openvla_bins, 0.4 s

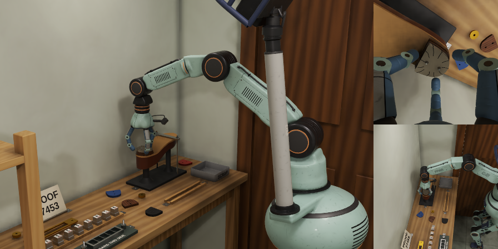R -176 93 2021, 0 96 28, -59 23 -77, 64, tips 0 -40 147, 34 20 146, -35 20 146. Camera 827, 0 -96 -29

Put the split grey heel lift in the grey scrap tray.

127 129 128 128 128 128 99 128 133 128 125 126 128 131 126 128
